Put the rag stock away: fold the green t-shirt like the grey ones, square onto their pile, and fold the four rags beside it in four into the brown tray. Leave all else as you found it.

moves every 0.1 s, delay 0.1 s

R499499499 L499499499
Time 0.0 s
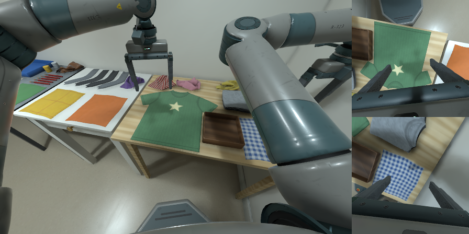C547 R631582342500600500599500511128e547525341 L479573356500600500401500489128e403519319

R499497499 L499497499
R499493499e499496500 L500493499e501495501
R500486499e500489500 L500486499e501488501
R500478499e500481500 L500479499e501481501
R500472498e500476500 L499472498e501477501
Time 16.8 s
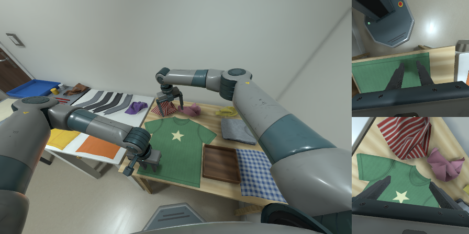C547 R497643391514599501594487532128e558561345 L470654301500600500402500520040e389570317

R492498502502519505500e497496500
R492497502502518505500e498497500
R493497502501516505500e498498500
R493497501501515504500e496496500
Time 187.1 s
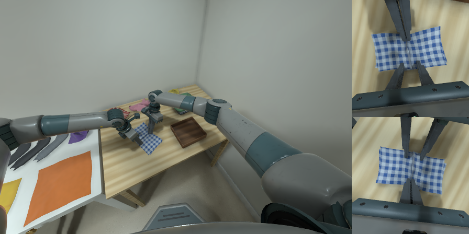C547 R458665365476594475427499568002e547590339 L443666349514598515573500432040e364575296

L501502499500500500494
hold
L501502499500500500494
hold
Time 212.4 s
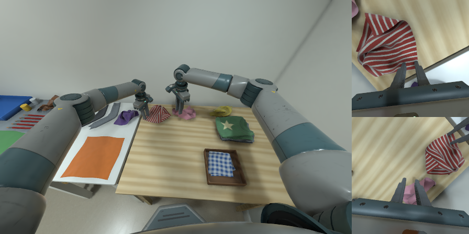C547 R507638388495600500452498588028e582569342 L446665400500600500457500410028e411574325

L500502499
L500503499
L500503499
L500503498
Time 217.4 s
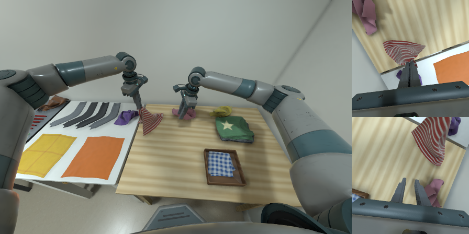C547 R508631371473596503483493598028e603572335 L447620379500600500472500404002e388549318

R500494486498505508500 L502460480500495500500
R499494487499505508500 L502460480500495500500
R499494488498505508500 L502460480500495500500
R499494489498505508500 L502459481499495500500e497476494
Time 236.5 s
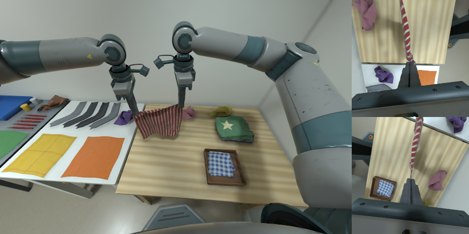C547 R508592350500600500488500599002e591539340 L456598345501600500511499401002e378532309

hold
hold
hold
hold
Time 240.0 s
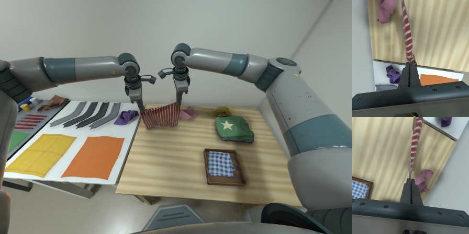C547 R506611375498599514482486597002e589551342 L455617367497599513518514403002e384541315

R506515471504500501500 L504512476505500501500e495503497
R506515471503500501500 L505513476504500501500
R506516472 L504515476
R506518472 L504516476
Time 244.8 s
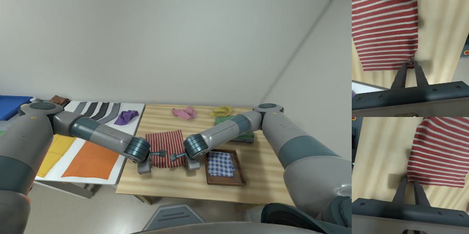C547 R518663314497598518482482597024e598591332 L465663311496598518518519403024e388576316

R500469496486500498500 L501471498487500497500
R500464499488500498500 L501469502488500497500
R499468499492501499500 L501471505492501498500
R499474501497504499500 L500476509495503499500
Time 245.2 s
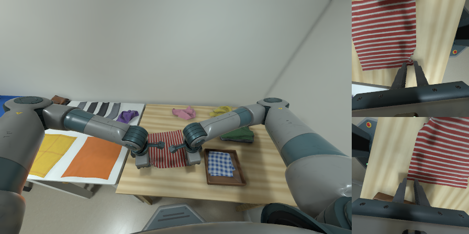C547 R518655312499600503482496598024e599584334 L465655310499600506518506402024e385568315

R498479502499506500500 L499480513497506500500
R497482504500509500500 L499483519499509500500
R495484507500512500500 L498485524499512500500e500480501
R494486509500515500500 L497486531500515500500
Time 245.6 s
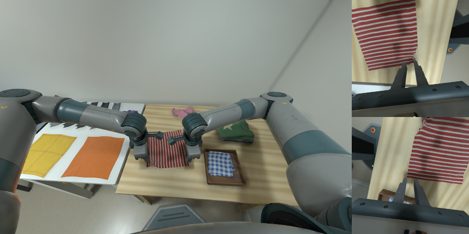C547 R517647313499600501488499599024e599579335 L465647315499600501513501401024e383561315

R493488510500517500500 L497488536500518500500
R492490511500520500500 L496489541500521500500
R491492512500522500500 L496491545500523500500
R490493514500524500500e492496504 L495492547500524500500
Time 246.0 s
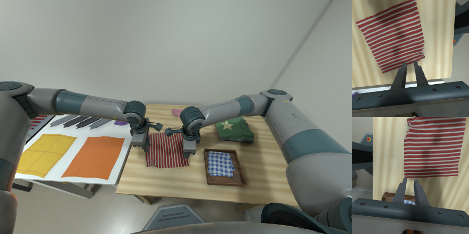C547 R515643317500600500508500600024e597577336 L464644326500600500493500400024e383556315

R491495513500524500500 L496494546500524500500
R491496513500522500500 L496496542500522500500
R493497510500519500500 L497497536501519500500
R494498508500514500500 L497498527501514500500
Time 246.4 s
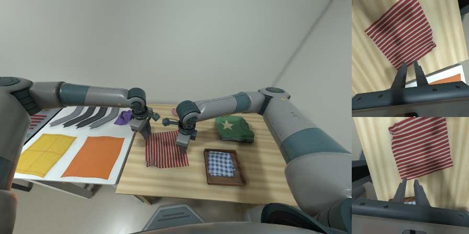C547 R512641322500600500535500594024e595575337 L463641342500600500465500406024e385553316

R496499504500510500500 L498499519501510500500
R498499502 L499499510
hold
hold
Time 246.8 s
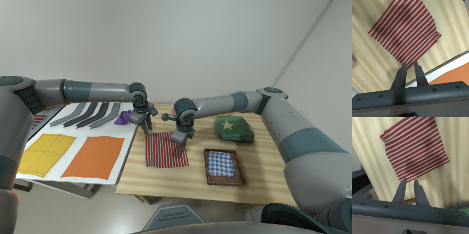C547 R510641324500600500548500588024e593576338 L462641350500600500453500412024e386553317

hold
hold
R499499500
L498499500e500498500 B499501498
R498499502501499500500 L497499500500499500500e500497500 B498502496
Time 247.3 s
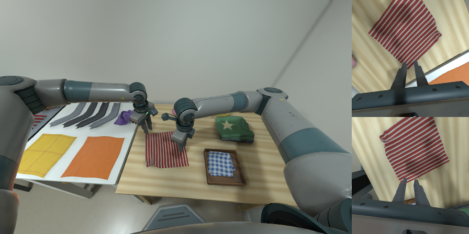C547 R510641324500600500548500588024e593576338 L462641350500600500452500412024e386553317

R497499502 L495499500 B497502494
R496500503500498500500 L494499500500498500500 B497503492
R495500504500498500500 L493499501500498500500 B496503490
R494499506500497500500 L492499501500497500500 B495504489
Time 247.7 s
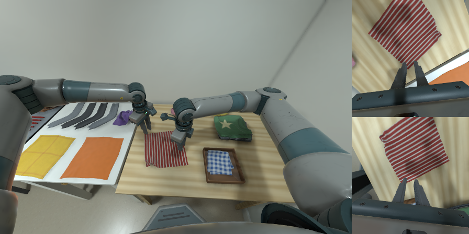C547 R509641325500600500546500589024e592576339 L460641351500600500454500411024e385552316

R493499507500497500500 L491499501500497500500 B494505488
R492499507500496500500 L490499501500497500500 B494506486
R491499508500496500500 L488499502500496500500 B494506484
R490499509501496500500 L487499502500496500500 B493506483
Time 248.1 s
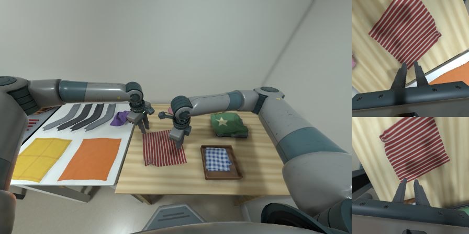C547 R507641328500600500543500590024e590576340 L457641352500600500457500410024e383552315

R490499510501496500500 L486499502500496500500 B492506482
R489499510501496500500 L486499501501496500500 B492507481
R488499509500495500500 L485499501501495500500 B491508480
R487499510500495500500 L484499502500495500500 B491508479
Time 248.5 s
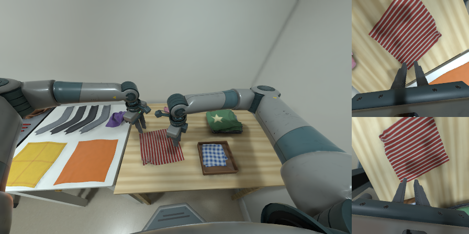C547 R503641332500600501539499592024e587575341 L452641353500600500461500408024e380553313

R486499511500495500500 L482500502500494500500 B491508478
R486499512500495501500 L482499502500494500500 B490508477
R485500512500494501500 L482500501500494501500 B490509476
R485499511501494501500 L481499500500494501500 B490509475
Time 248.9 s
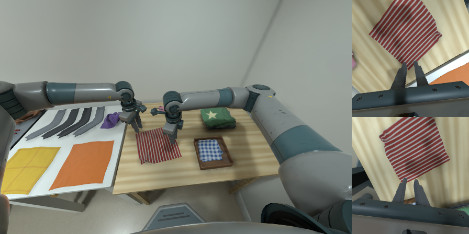C547 R498641335500600500533500594024e582574342 L446641354500600500468500405024e376553310

R484499511501494500500 L480498500500494500500 B490510475
R483499512501494500500 L480499501500494500500 B489509475
R483499511500494500500 L480499500500494500500 B489509475
R483499511500494500500 L481499499500494500500 B489509474
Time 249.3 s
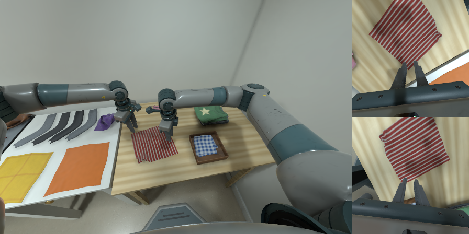C547 R493641340500600500526500597024e577574343 L440641354500600500475500403024e372553306

R484499511500494500500 L481499499500494500500 B489510474
R483499510501494500500 L480499499500494500500 B489510475
R482499509501494501500 L480499499500494500500e492498492 B490509476
R483499509501494501500 L480499498500494501500 B490509476
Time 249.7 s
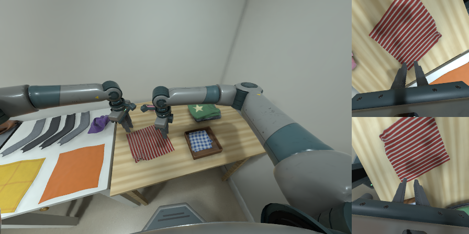C547 R487641344500600500519500598024e571573344 L433641354500600500482500402024e368553303

R484499509500494501500 L482499498501494501500 B490509476
R485499509500494500500 L483499497500495501500 B490509476
R484499507500495500500 L483498497500495500500 B490508477
R484499507500495500500 L484498497500495500500 B491508479
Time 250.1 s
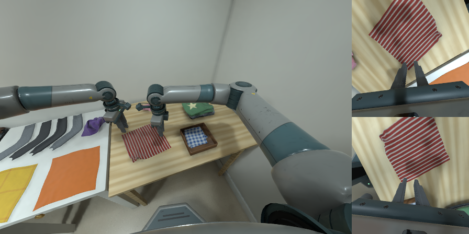C547 R481641347500600500512500599024e566573345 L426641354500600500488500401024e364552299

R485499506500495500500 L484499497500495500500 B491508480
R486499506501495500500 L486499497500495500500 B492507480
R487500506501496500500 L486499497500495500500 B492507481
R488499505501496501500 L488498497500496500500 B493506483
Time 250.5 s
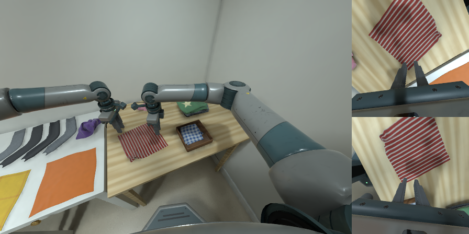C547 R476641350500600500506500600024e560572345 L421641353500600500494500400024e362552296

R489499504500496501500 L489499497500496500500 B493506485
R490499503500496501500 L490499497500497500500 B494505486
R491499503500497500500 L491499497500497501500 B495505487
R492499503500497500500 L492499497500497501500 B496504489
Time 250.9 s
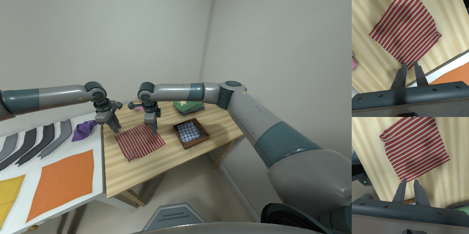C547 R472641351500600500501500600024e557572344 L417641352500600500499500400024e359552293

R493499503 L493499497 B496503491
R495499501501498500500 L494499497501498500500 B496503492
R496499500 B497502494
R497499500 L498498498500499500500 B498502496
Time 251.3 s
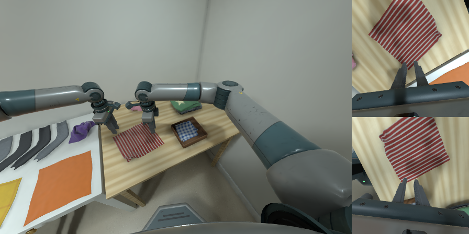C547 R469641352500600500499500600024e554572344 L414641351500600500501500400024e358552291

R498499500500499501500 L499499499500499500500 B499501497
hold
hold
R502499499500500500500
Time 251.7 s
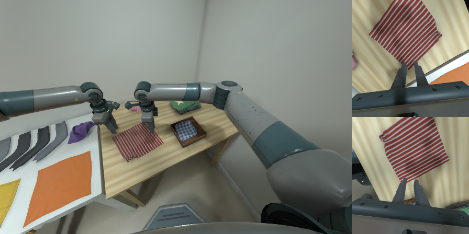C547 R468641353499600500498500600024e553572344 L413641352500600500502500400024e357552291

hold
hold
hold
hold
R501499498500501500516 L502499500500501500516
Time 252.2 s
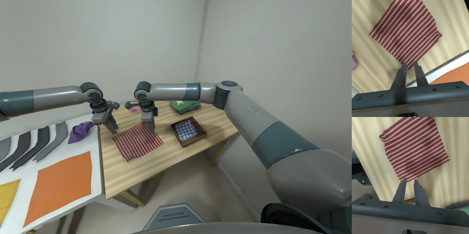C547 R468641353500600500498500600024e553572344 L413641352500600501502501400024e357552291

R500499496500503500500 L503499502500503500500
R498499493500506500500 L505499504500506500500
R496499490500509500500 L506499507500509500500
R495500487500513500500 L508499509500513500500
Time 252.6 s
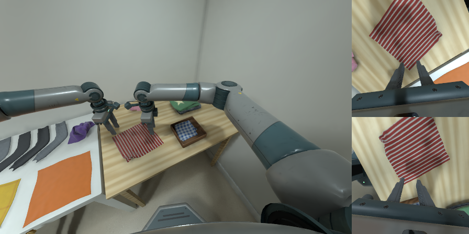C547 R468641352500600500501500600040e553572344 L414641352500600500499500400040e358553291

R493501484500515500500 L509500512500515500500
R492502482500517500500 L510501513500517500500
R492502481500518500500 L510502514500518500500
R492503482500519500500 L510503514500519500500
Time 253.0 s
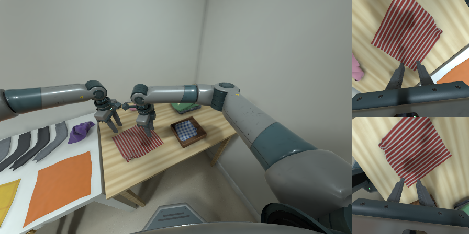C547 R465641347500600500517500599040e550574343 L416642356500600500483500401040e361553295

R492504483500519500500 L510503514500519500500
R492505483500519500500 L509504514500519500500
R492506483500518500500 L508505513501519500500
R492507483500518500500 L507507512501518500500
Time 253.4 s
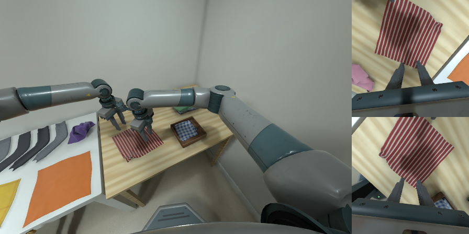C547 R462643341500600500539499592040e547577342 L419643361500600500461500408040e365554299

R492507484500518500500 L506508512501518501500
R492508485500518500500 L506509512500518501500
R492510486500518501500 L505510511500518500500
R492515486500518501500e491512495 L505514511500518500500e512507511
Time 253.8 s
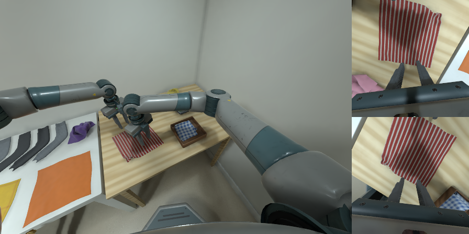C547 R459646336501600500558499582040e544580341 L421646366500600500442500418040e368556303

R492520486500518500500 L504519511501518500500
R493526487500515500500 L503526509501516500500
R495531490500512500500 L502531507500512500500
R497530495 L501529504500507500500
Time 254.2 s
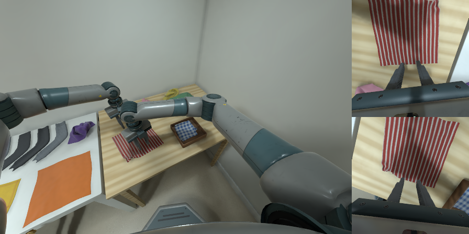C547 R456652332501600500573500568040e540585339 L422652370500600500426500432040e372559306

R499525497500504501500 L502524501
R501518499 L501517500
R502511499 L501512499
R501506499500500500500
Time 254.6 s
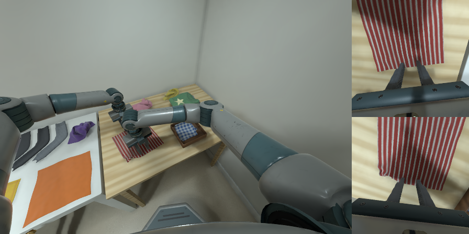C547 R455662330500600500578500563040e540591336 L423662371500600500422500437040e374564307

hold
hold
hold
hold
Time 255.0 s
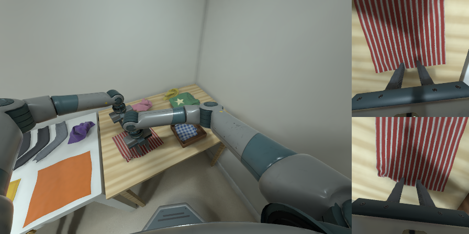C547 R455664330500600500578500563040e540592336 L423663371500600500422500437040e374566307

hold
L502498499
R502499500
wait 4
L501500499
R501500499 L501501499
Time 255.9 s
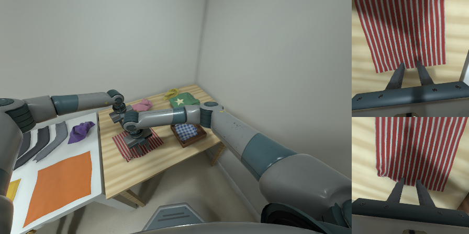C547 R455664331500600500578500563040e540592336 L423663371500600500422500437040e374565307

R501501499 L502502499
L501503499
R501501499 L501503499
L501503499
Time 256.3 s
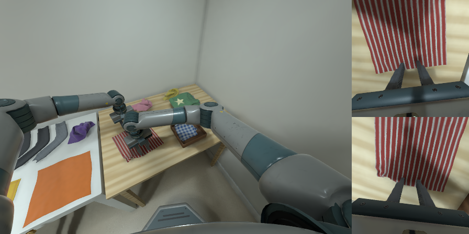C547 R455664331500600500578500563040e540592336 L423664371500600500422500437040e375566308

R501501499 L501502499
L501503499
R501501499 L501503499
L501503499
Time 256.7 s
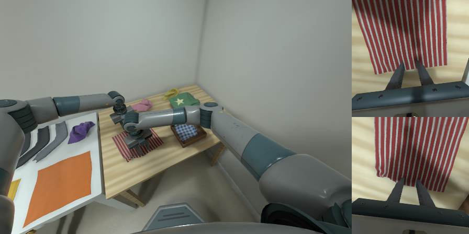C547 R455665331500600500578500563040e540593336 L423666371500600500422500437040e375567308

hold
hold
R501500500500500500494 L501502499500500500494
hold
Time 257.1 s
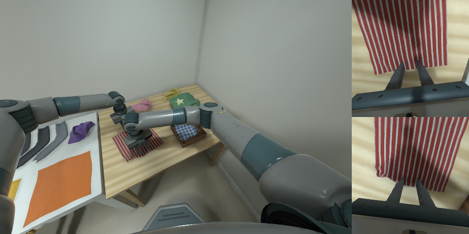C547 R455665331500600500578500563040e540593336 L423666371500600500422500437039e375567308

R501499499500500500494 L501502499500500500494
R501499499
R501499499500500500494 L501502499500500500494
hold
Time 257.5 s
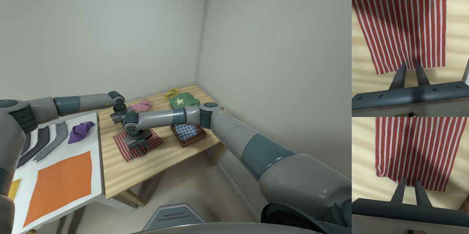C547 R455665331500600500578500563023e540593336 L423666371500600500422500437022e375567308

R501499500500500500494 L501501499500500500494
hold
R501499499500500500494 L501502499500500500494
hold
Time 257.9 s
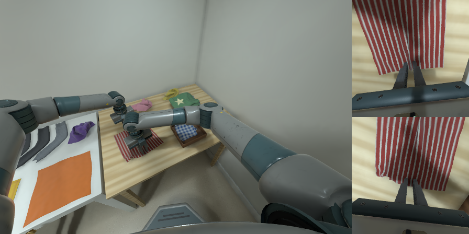C547 R455665331500600500578500563011e540593336 L423666371500600500422500437011e375567308

R501499499500500500497 L501501498500500500497
hold
R500500500500500500497 L501502499500500500497
hold
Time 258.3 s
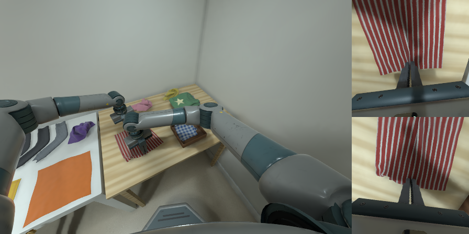C547 R455665331501600500578500563000e540593336 L423666371500600500422500437002e375567308

R501501499
R501501499
hold
R501501500
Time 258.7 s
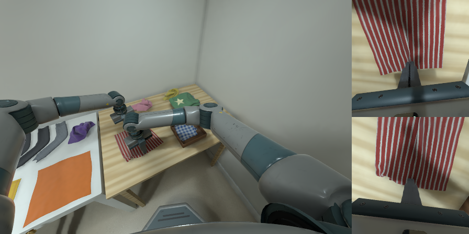C547 R455666331501600500578500563000e540593336 L423666371500600500422500437002e375567308

L501501498
R501502499
L501502498
hold
R501501500
hold
hold
R501502499
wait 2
R501500500 L501501499
R501498500
R501495500 L501499499
R501492499 L501498498
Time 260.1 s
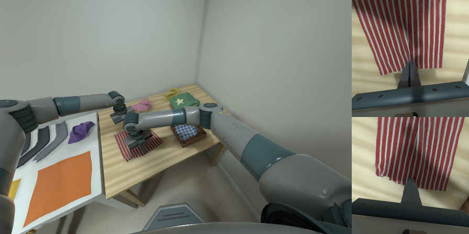C547 R455666331501600500578500563000e540593336 L423666371500600500422500437002e375567308

R501491499 L501497498
R501492499 L501496499
hold
hold
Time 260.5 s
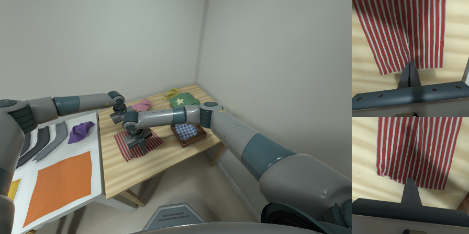C547 R455663331501600500578500563000e540592336 L423665371500600500422500437002e375567308

R501498499 L501499499
hold
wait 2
R501499499500500501540 L501497499
R501499499500500501540 L501495499
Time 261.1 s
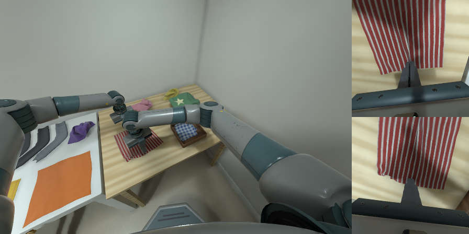C547 R455663331501600500578500563000e540592336 L423665371500600500422500437002e375567308

R501499499500500500532 L501492499
L501490499
R501498499 L501488499
L501487499
